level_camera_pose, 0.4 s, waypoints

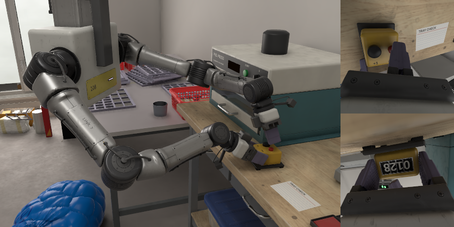R 291 515 927, 87 47 14, -16 0 99, 72. L 337 459 917, 32 91 -27, 3 -30 -95, 0. Base. Camera 557, 0 37 93, 100 1 0
R573629482587547514484500599072 L584615479532591473503470405000 B500500500

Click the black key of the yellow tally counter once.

R573629482587547514484500599066 L584617479532591473503470405000
